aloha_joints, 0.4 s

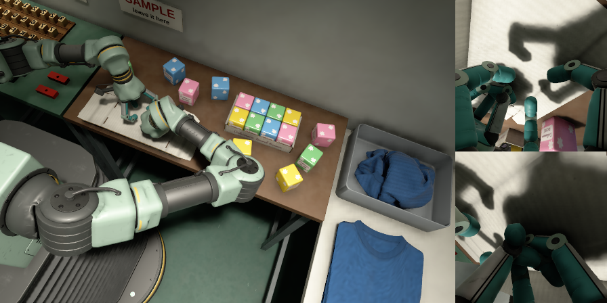R joints 62 47 -85 120 -135 69 23, 425 -108 -8, 15 43 -89, -83 -44 -35, 37, tips 0 29 91, -18 -11 121, 16 -25 105. L joints 65 9 -73 91 -143 109 100, 455 -66 27, -7 -23 -97, 50 84 -24, 44, tips 0 30 132, 26 -15 133, -26 -15 133. Torso joints 395. Base. Camera 5 -469 907, 44 8 -90, 36 -93 9
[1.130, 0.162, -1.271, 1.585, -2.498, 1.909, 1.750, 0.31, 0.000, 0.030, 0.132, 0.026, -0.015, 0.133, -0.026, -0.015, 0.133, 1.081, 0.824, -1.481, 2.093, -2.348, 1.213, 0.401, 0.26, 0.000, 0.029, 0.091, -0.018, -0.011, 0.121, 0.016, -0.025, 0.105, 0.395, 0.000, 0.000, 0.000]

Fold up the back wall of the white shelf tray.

[1.293, -0.030, -1.399, 1.077, -2.420, 1.982, 1.488, 0.31, 0.000, 0.029, 0.133, 0.026, -0.015, 0.133, -0.026, -0.015, 0.133, 1.047, 0.822, -1.491, 2.065, -2.351, 1.186, 0.395, 0.15, 0.000, 0.000, 0.127, 0.012, 0.019, 0.029, 0.002, 0.003, 0.029, 0.394, 0.000, 0.000, 0.000]
